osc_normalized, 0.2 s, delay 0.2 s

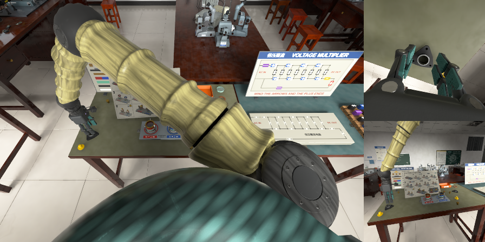R 846 48 56, -1 0 -100, -88 48 1, 50. Base. Head -38 54. Camera 108 -45 833, 47 -36 -81, -62 -79 0

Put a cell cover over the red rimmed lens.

[-0.008, 0.006, -0.086, 0.000, 0.000, 0.000, 0.11, 0.000, 0.000, 0.000, 0.000, 0.000]
